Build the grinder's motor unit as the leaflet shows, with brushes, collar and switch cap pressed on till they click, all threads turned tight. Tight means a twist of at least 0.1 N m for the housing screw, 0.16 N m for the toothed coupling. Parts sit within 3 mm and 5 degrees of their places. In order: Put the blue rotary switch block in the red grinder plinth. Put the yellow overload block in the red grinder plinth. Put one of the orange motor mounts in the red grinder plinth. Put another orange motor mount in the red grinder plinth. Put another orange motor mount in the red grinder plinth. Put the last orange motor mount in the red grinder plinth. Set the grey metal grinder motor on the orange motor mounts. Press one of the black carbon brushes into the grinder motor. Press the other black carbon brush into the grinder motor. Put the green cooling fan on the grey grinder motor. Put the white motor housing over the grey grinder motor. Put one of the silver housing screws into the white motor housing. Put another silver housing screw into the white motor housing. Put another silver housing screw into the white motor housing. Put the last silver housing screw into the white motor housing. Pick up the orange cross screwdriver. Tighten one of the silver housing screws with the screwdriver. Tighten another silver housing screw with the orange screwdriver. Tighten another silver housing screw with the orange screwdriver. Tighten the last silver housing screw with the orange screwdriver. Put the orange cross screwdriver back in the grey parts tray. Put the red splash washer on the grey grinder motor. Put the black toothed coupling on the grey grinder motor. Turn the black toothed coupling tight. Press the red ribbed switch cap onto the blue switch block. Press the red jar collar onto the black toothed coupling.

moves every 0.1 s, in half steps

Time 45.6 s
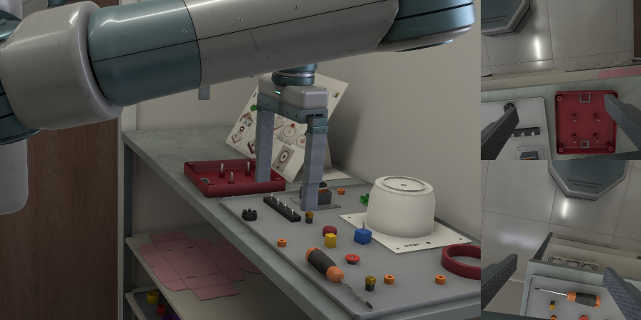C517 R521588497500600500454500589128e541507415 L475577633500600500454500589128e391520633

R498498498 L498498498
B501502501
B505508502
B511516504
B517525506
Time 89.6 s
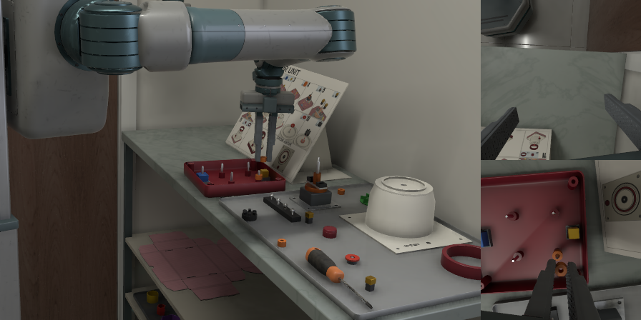C517 R519623661500600499599500514017e544533580 L453577748500600500441500581128e369520735

R438514615
R448518594e438524592
R466514563e456512563
Re475508534 Le504500501
hold
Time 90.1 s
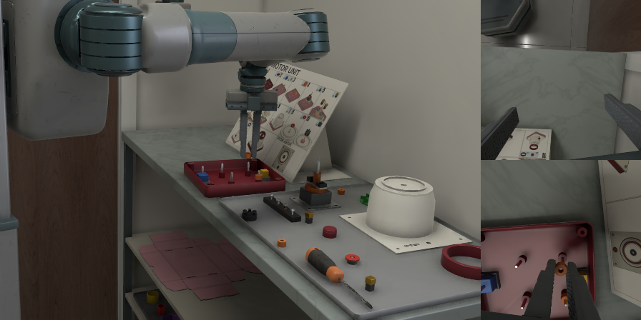C517 R512626677500600499599500514017e533536597 L453577748500600500441500581128e369521735

hold
hold
R498500498
hold
hold
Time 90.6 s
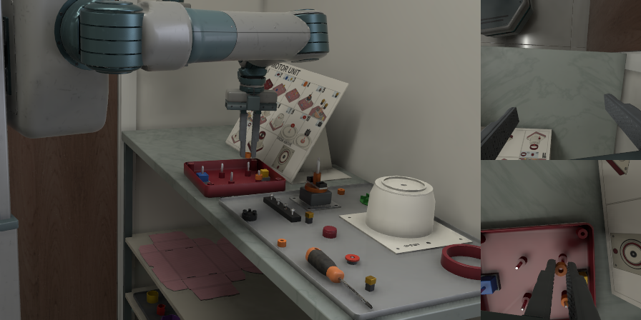C517 R511626677500600500599500514017e533537597 L453577748500600500441500581128e369520735

R501498494
hold
R501498494
hold
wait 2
R500502498
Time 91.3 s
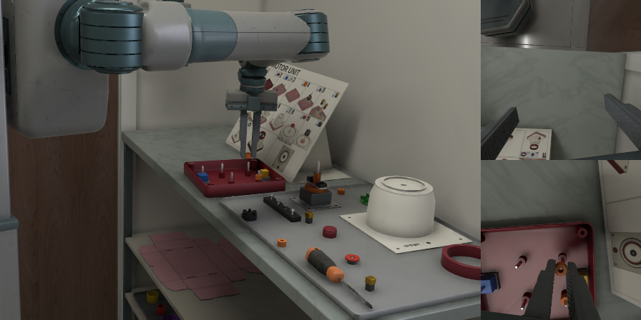C517 R512626677500600500599500514017e533537597 L453577748500600500441500581128e369520735

R502504498
R502506498
R502508498
R502510498
R500512498
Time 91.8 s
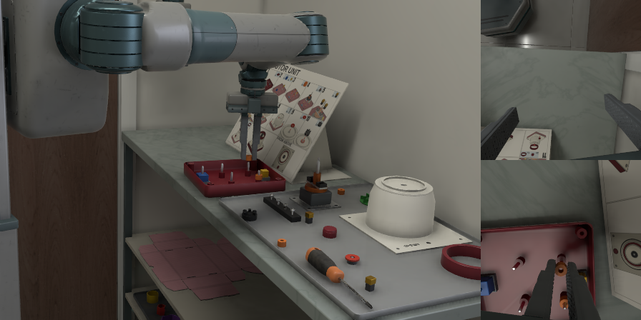C517 R512628677500600500599500514017e533538597 L453577748500600500441500581128e369520735

R500512498
R500512498
R500512498
R501512496
R499514496
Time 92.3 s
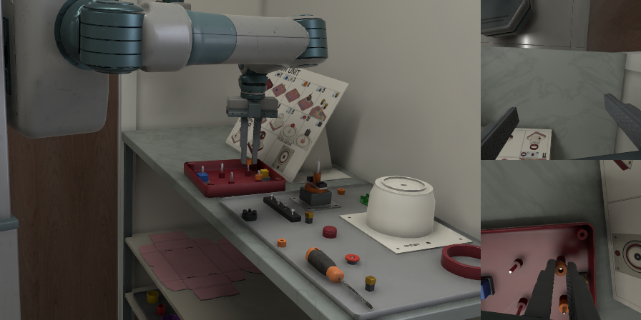C517 R512630677500600500599500514017e533540597 L453577748500600500441500581128e369520735

R499514496
R499514496
R498514498
R498514498
R498514498
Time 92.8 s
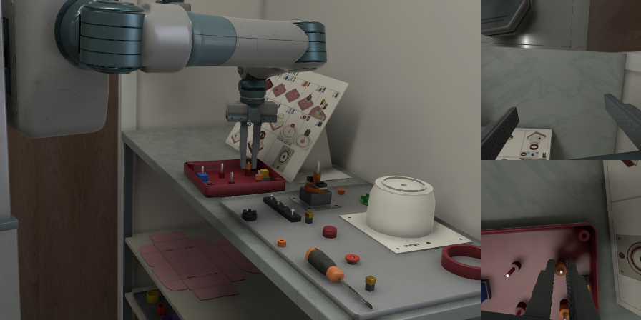C517 R512634677500600500599500514017e533542598 L453577748500600500441500581128e369520735

R501512496
hold
R501502496500500500510
R501500496500500500509
hold
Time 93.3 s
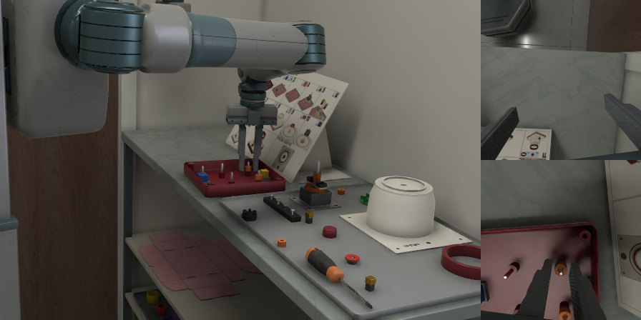C517 R512635677500600500599500514026e532543598 L453577748500600500441500581128e369520735

hold
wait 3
R498480498
R499462494
R502448476500506500500
R505444450500512500500
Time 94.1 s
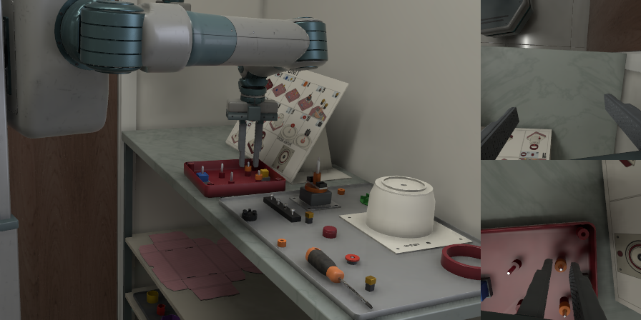C517 R512631676500600500599500513026e533540597 L453577748500600500441500581128e369520735

R509450416500524500500
R514458389500534500500
R518470367500540500500
R520478357500544500500e560468383
R518484355500546500500
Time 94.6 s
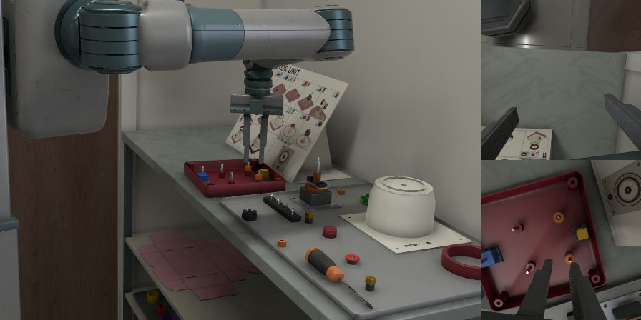C517 R515624656501600500600499492026e544533579 L453577748500600500441500581128e369520735

R519488353500546502504
R519492353500546502500
R519496353498546502500
R519500353498546502500
R519502353498546500500e524496368
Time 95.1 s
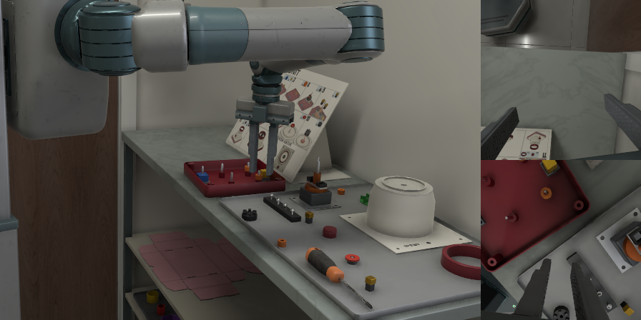C517 R519622628500600501592500462030e553530553 L453577748500600500441500581128e369521735

R519504353500546500500e517498363
R519504353500546500500e509500361
R517508353500546502500e502506354
R519508353498546502500
R519512353498546502500
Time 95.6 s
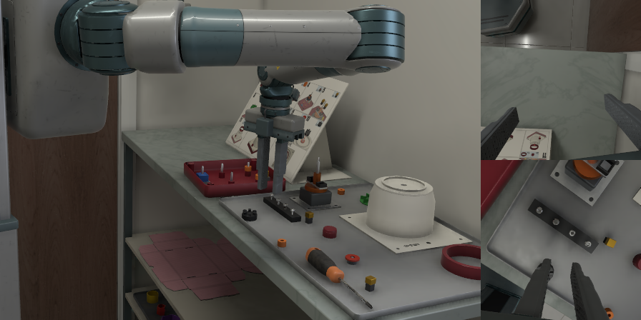C517 R523623600500600501576500435030e555530524 L453577748500600500441500581128e369520735

R518514355498546500500
R518518355500546500500e466516343
R518522359500546500500
R516526377500538500500
R510530400498528500500
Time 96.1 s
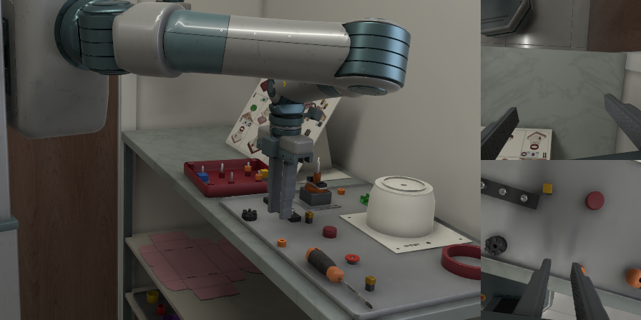C517 R527627572500600501552501415030e548533493 L453577748500600500441500581128e369520735

R506524434498516500500
hold
hold
R499500496500502500500
hold
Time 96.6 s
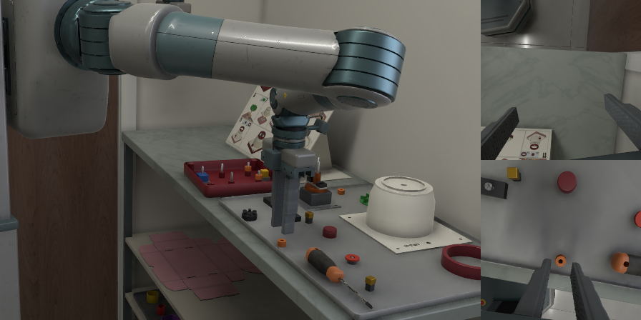C517 R528630564500600500546500411030e544536485 L453577748500600500441500581128e369520735

hold
R502516500
R504534503
R504546503498500500500
R502546500
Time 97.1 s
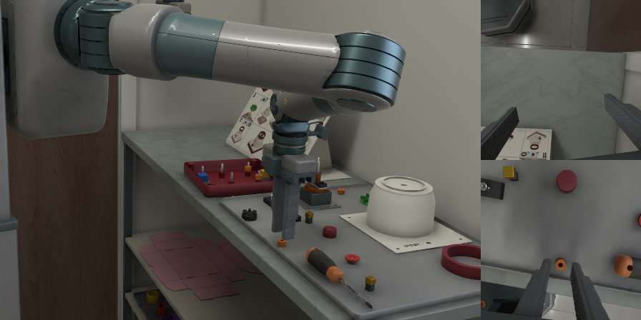C517 R528634564500600500546500411030e545537486 L453577748500600500441500581128e369520735

R498534498
hold
hold
R498500500500500500483
hold
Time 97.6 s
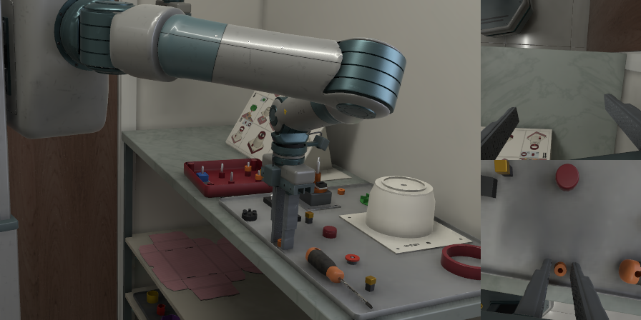C517 R528639564500600500546500411016e545540488 L453577748500600500441500581128e369520735

hold
hold
hold
hold
R498480502e503486507
R496462511502498500500
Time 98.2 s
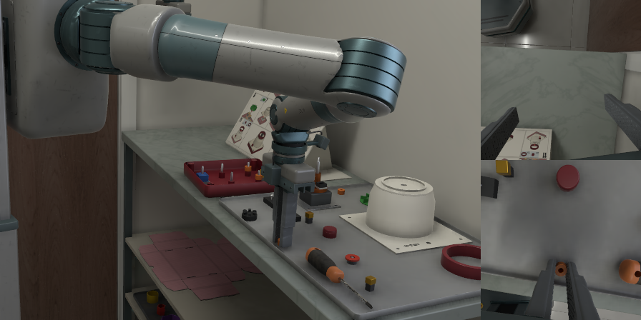C517 R528638565500600500546500411016e545539488 L453577748500600500441500581128e369520735

R487448540502490500500
R474444573500482500500
R465448603500474500500e542472624 Le506502501
R459454625500470500500e543474654
R455462634500468500500e537476665
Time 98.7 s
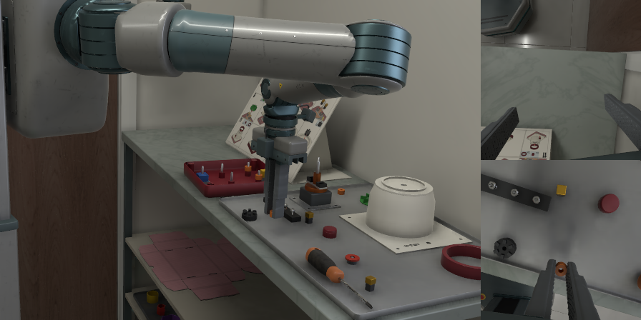C517 R523628581500600500558500418016e551534503 L453577748500600500441500581128e369520735

R452468638500466500500e530480670 Le504496499
R450474639502466500500e515484672
R452476640502466500500e506486668
R450484639502464500500e496492664
R452484642502464500500e487492660
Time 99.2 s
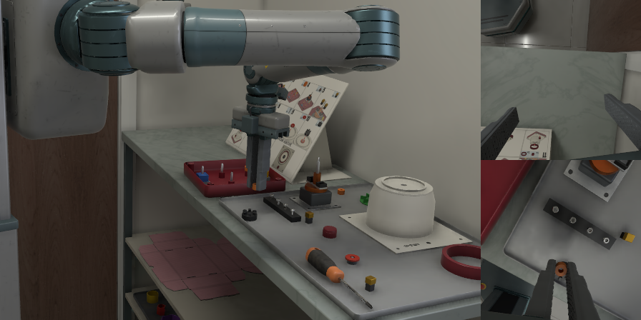C517 R514623609500600499575499434016e555530536 L453577748500600500441500581128e369520735

R452488642502464500500
R452488642502466500500
R452492642502466500500
R452492642502466500500
R454496640502466500500e448508637
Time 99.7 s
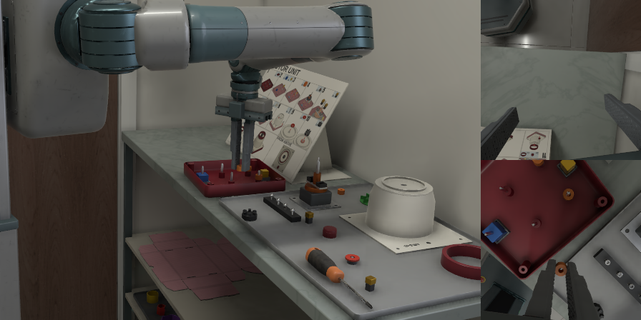C517 R505622638500600499589500454016e549530566 L453577748500600500441500581128e369520735

R452498640502466498500e444508630
R452502640504466499500e436514629
R452506638504466499500e434520618
R460514621504472501500e436528604
R468520598502478500500
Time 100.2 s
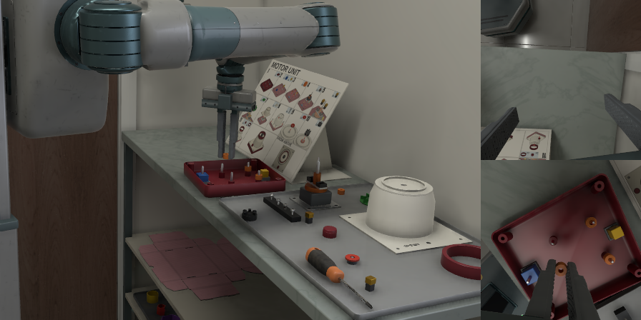C517 R497623665500600500597500474016e537533591 L453577748500600500441500581128e369520735

R480518563502486500500
hold
hold
hold
hold
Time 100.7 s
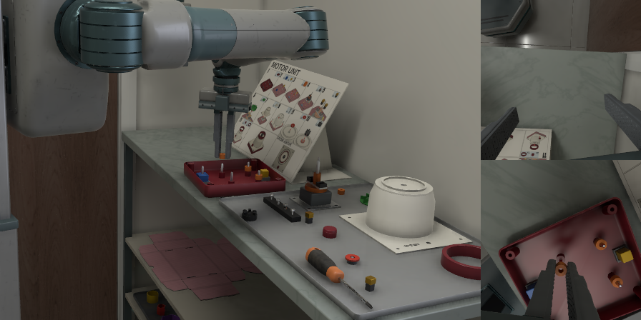C517 R495625671500600500598500479016e533535597 L453577748500600500441500581128e369519735

hold
hold
R499502496
R499504496
R499508496498500498500
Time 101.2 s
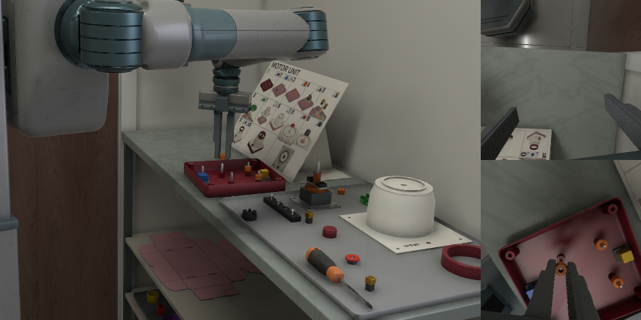C517 R495626671500600500598500479016e533536598 L453577748500600500441500581128e369519735

R499508496
R499510496
R499512496
R498512498
R498514498
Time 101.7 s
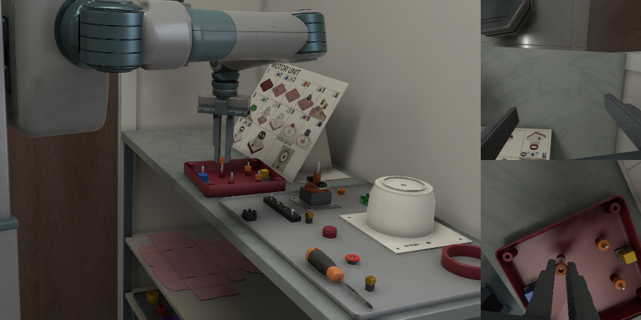C517 R495628671501600499598499479016e532537598 L453577748500600500441500581128e369519735

R500514498
R500514498
R500514498
R501514496
R499514496
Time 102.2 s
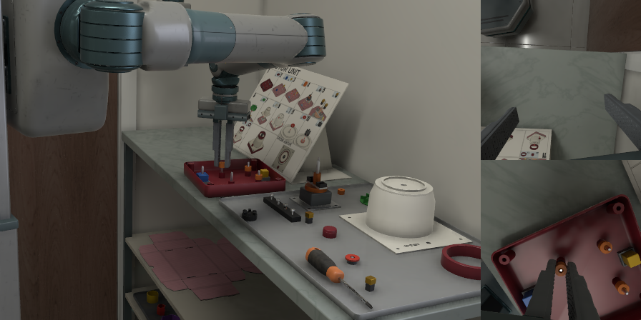C517 R495632671501600499598499479016e532539599 L453577748500600500441500581128e369519735

R499514496
R499514496
R500514498
R500510498
R500506498
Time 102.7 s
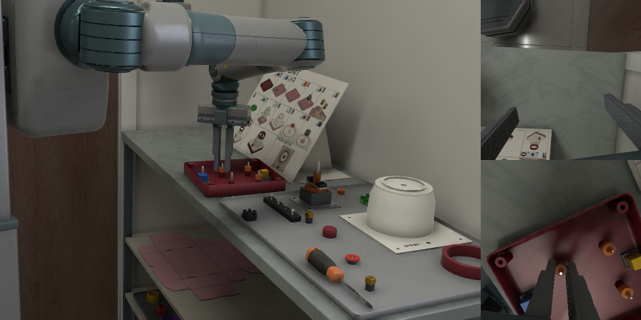C517 R495635671501600499598499479016e532541599 L453577748500600500441500581128e369519735

R498502498500500500510
hold
hold
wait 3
R501476496
R503454496
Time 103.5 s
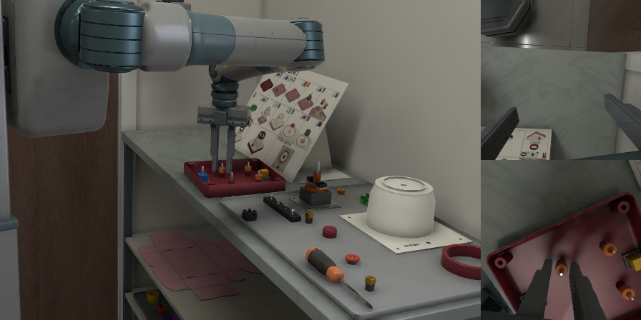C517 R495635671501600499598499479026e531541599 L453577748500600500441500581128e369519735

R518430491502498500500
R539418485502494500500
R573418477500488500500
R601428470500484502500
R625446464500484502500
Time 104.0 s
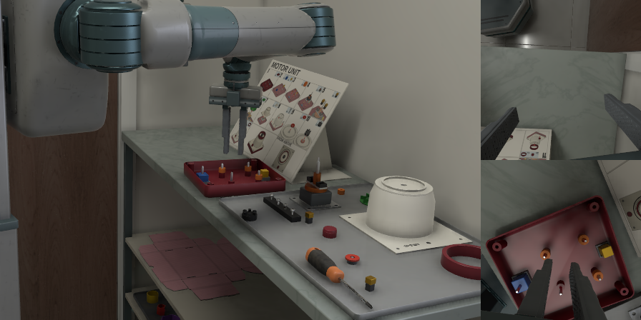C517 R504620668501600500599499484026e537532592 L453577748500600500441500581128e369519735

R637462460500482502504
R644476457500482500500
R648488456500482500500
R648500456500482500500
R648510458500482500500
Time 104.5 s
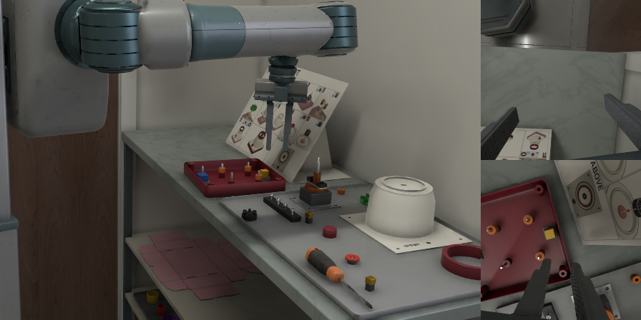C517 R532616661500600500600500496030e545531578 L453577748500600500441500581128e369519735

R646518458500482498500
R646528458500482498500
R642540457502482498500
R634550459502482500500
R608558467502486498500
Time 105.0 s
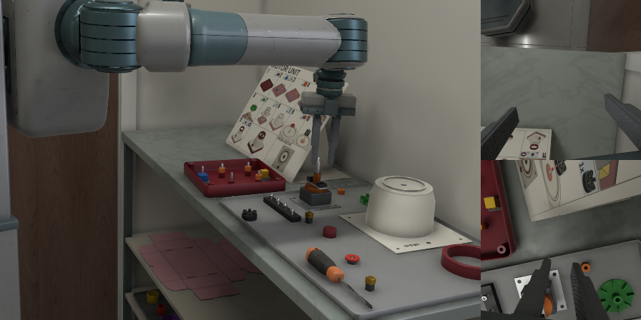C517 R560622653499600500600501508030e548537570 L453577748500600500441500581128e369519735

R578562476500490498500
R545546486500494498500
R522526492
hold
hold
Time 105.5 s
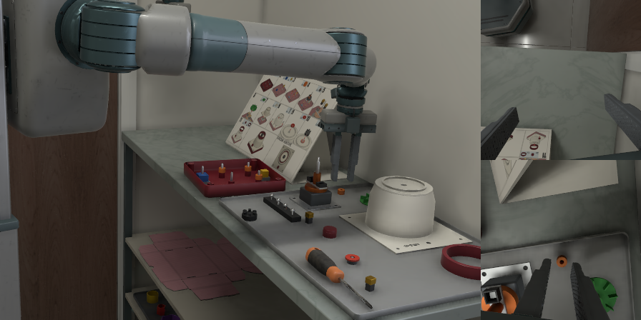C517 R571630650499600500599501513030e548543569 L453577748500600500441500581128e369519735

hold
hold
R500516498
R500534498498500498500
R500546498
R498546498
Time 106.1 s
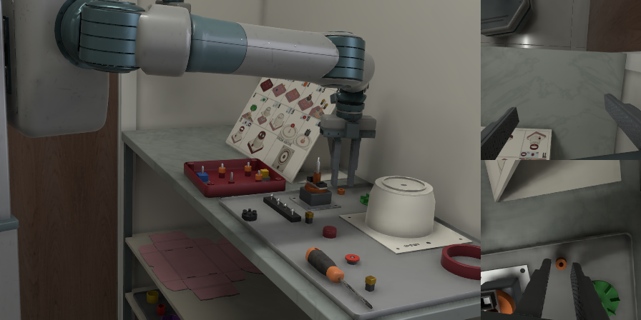C517 R571635650500600500599500513030e547545571 L453577748500600500441500581128e369519735

R500532498
hold
hold
R498500498500500500483
hold
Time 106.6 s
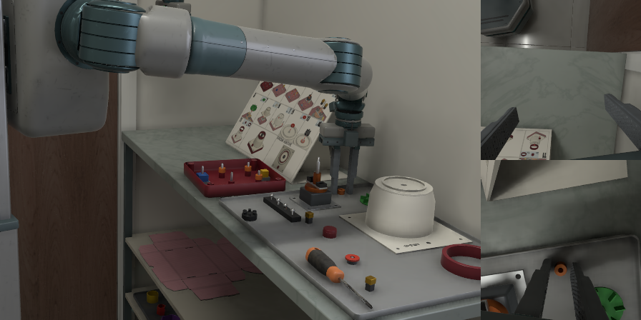C517 R571639650501600500599499513016e547547572 L453577748500600500441500581128e369519735

hold
hold
R498498498502500500497
hold
hold
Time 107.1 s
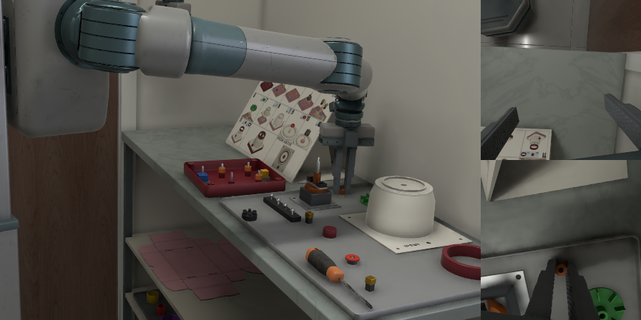C517 R571639650500600500599500513016e547548571 L453577748500600500441500581128e369519735

hold
R489482492e504486503
R474464489
R442448485
R406442483
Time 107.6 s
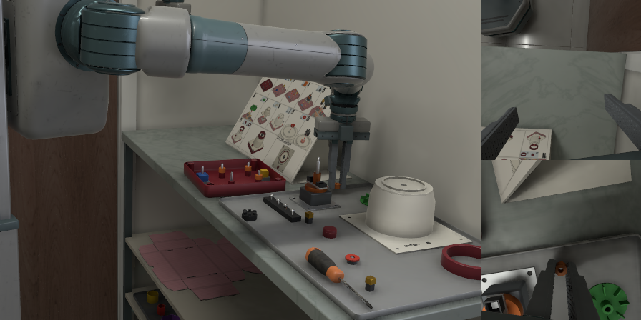C517 R566634649501600501599499513016e548544569 L453577748500600500441500581128e369520735

R377448486
R361456491
R350466497
R347474502
R346482506
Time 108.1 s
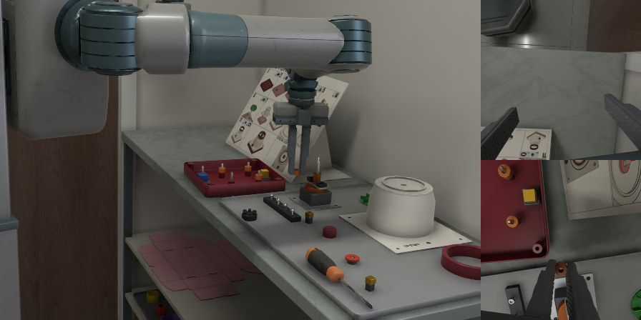C517 R538627649501600500599499513016e549536566 L453577748500600500441500581128e369520735

R346488510
R345492512
R347496515500498502500e474496566
R359498513
R378500512
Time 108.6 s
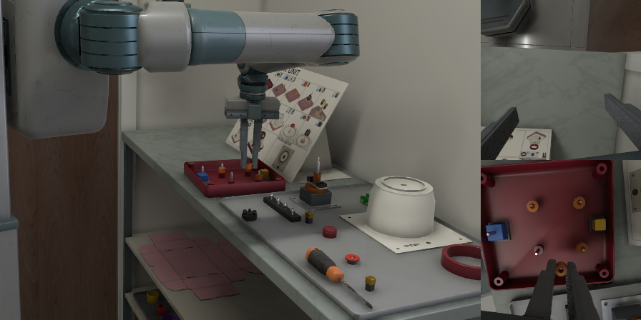C517 R509626652501600500599499513016e545535577 L453577748500600500441500581128e369520735

R417500507
hold
R484500499
hold
hold
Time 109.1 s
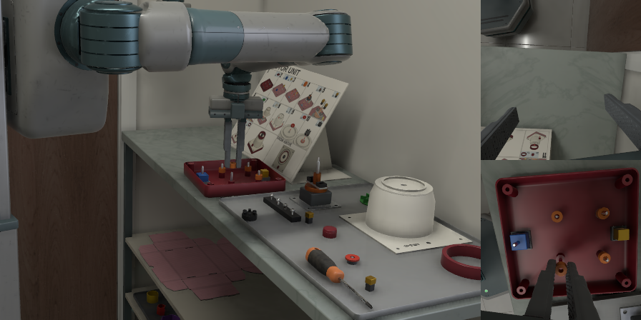C517 R502626653500600500599500513016e543535582 L453577748500600500441500581128e369520735

hold
hold
R498502498
R498506498
R499510496
R499512496
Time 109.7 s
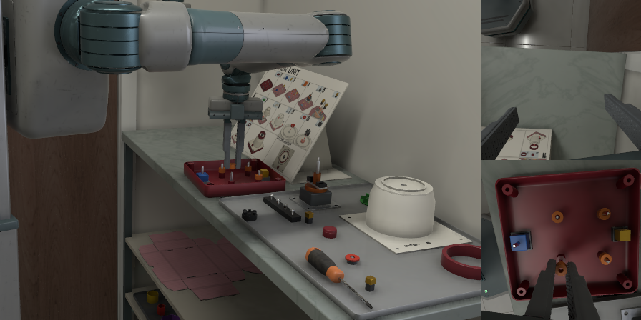C517 R501627653500600500599500514016e543536582 L453577748500600500441500581128e369520735

R499514496
R498514498
R498514498
R498514498
R501514496
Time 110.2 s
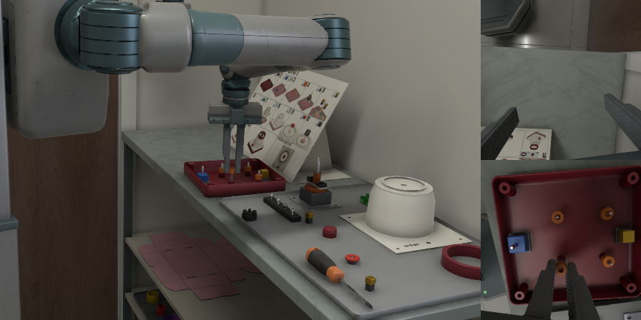C517 R501630653500600500599500514016e542538583 L453577748500600500441500581128e369520735

R499514496
R501514496
R500514498
R500514498
R498514498
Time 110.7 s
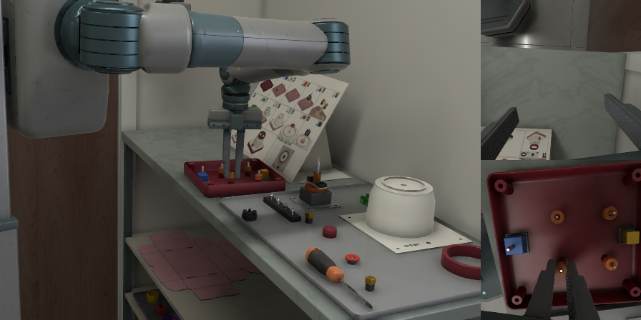C517 R501633653500600500599500514016e542540583 L453577748500600500441500581128e369520735

R498512498
hold
R498502498500500500510
hold
hold
